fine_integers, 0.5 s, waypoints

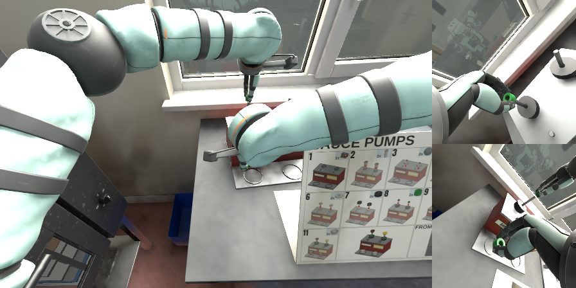R 479 29 147, 0 0 -100, 100 9 0, 13, tips 13 25 104, 20 49 105, 5 51 105. L 673 38 235, 1 0 -100, -97 -22 -1, 14, tips 13 -26 105, 20 -53 105, 5 -52 105. Base. Head 13 31. Camera 190 20 483, 70 19 -68, 22 -97 -5
47910,2949,14690,-21186,-23188,-71,1331,1318,2450,10438,1988,4941,10505,534,5143,10538,67347,3793,23510,-24501,19545,-90,1405,1319,-2593,10455,2013,-5288,10546,528,-5227,10490,0,0,0,2284,5493

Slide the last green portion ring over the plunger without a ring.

47883,2931,14709,-21185,-23184,-65,0,1237,3940,10037,1880,4422,10347,535,4371,10247,67272,3869,18832,-24507,19545,-113,0,1532,-3900,10050,1844,-4453,10286,513,-4880,10375,17,3,0,2278,5491
